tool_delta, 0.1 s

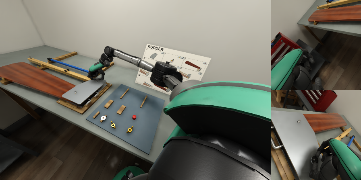R -230 386 517, -3 100 0, -99 -2 -14, 9, tips 17 30 107, 18 62 108, 6 44 66, -10 42 59, -22 40 54. L -507 288 38, 0 100 0, 71 0 -71, 28, tips 16 -17 107, 16 -76 108, 6 -43 74, -10 -40 66, -22 -39 60. Base. Head -46 36. Camera 439, 6 66 75, 100 -9 0

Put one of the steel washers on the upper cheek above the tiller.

R500500503500500500491t500502498i500495498m500500499l500500500 L500500500500500500501t500500500i500501500m500500500r500500500l500500500 B500500500
